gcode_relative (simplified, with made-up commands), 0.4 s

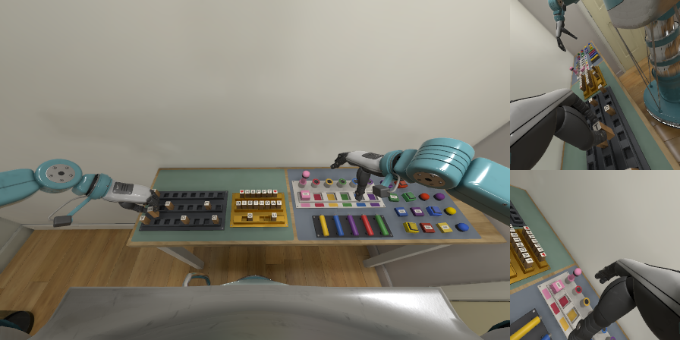R 398 -272 202, 0 -1 -100, 96 30 0, 96, tips 15 -12 123, 21 106 124, 4 106 125. L 340 328 123, 0 0 -100, -24 97 0, 3, tips 15 -34 124, 16 -59 125, 7 -43 69. Base. Head 0 53. Camera 115 0 624, 61 0 -80, 0 -100 0

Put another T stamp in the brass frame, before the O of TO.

T2 G91 G1 X1.8 Y-61.3 Z3.7 A0.0 B0.1 C15.6 S0.0
T2 M100 (middle) 0.1 -0.1 -2.9
